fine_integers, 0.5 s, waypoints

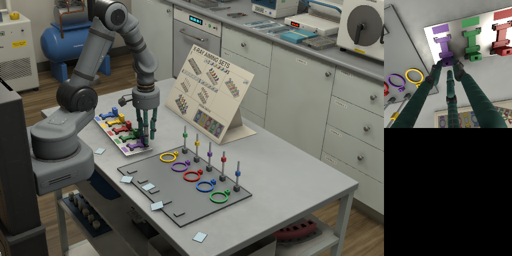R 457 113 43, 0 0 -100, -41 91 0, 30. Base. Camera -405 -1285 951, 54 70 -47, 80 -60 2
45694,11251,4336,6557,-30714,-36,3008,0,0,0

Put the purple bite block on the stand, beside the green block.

45806,11190,4341,6552,-30712,-31,4229,-6,-1,3
